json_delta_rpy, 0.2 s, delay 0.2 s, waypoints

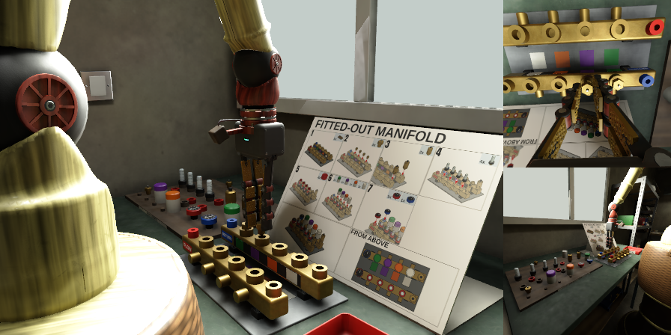R 372 229 952, 0 0 -100, -21 98 0, 20. Base. Camera 104 -442 1215, 34 91 -22, 93 -36 -3

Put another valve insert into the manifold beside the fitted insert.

{"arm": {"position": {"x": 1.2, "y": 0.4, "z": -6.4}, "rotation": {"roll": -0.1, "pitch": 0.4, "yaw": 0.0}, "grip": 0.12}, "base": {"forward": 0.0, "left": 0.7, "turn_left": 0.0}}
